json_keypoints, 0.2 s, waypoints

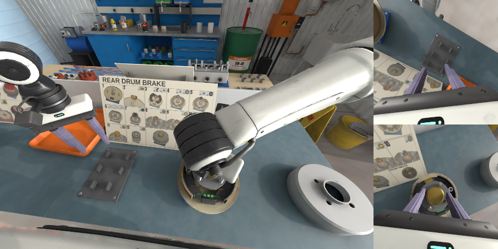R 338 -52 166, 35 -20 -91, -49 -87 0, 69. L 350 341 188, 1 0 -100, -58 81 -1, 60. Base. Head 6 47. Camera 149 9 537, 68 7 -73, 11 -99 0
{"right": {"points": [295.3, -28.0, 275.9, 359.9, -13.5, 166.3, 315.8, -90.9, 166.4]}, "left": {"points": [349.6, 341.1, 308.0, 327.0, 373.3, 187.7, 373.8, 308.1, 188.3]}, "base": [0.0, 0.0, 0.000], "head": [0.109, 0.820]}

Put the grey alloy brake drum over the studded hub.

{"right": {"points": [297.8, -38.4, 303.4, 360.9, -25.8, 192.7, 313.0, -101.0, 192.8]}, "left": {"points": [349.5, 341.0, 308.1, 326.9, 373.2, 187.8, 373.7, 308.1, 188.3]}}
